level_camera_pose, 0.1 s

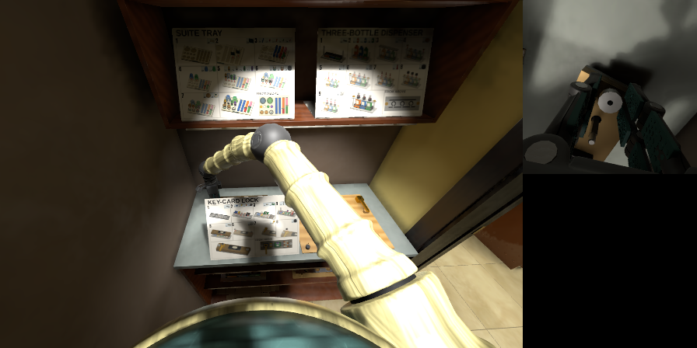R -266 778 675, 0 100 0, -24 0 97, 32. Base. Camera 844, 0 65 76, 100 0 0
R433695419500600500476500597032 B500500500

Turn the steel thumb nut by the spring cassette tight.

R433694418500600500462500593038
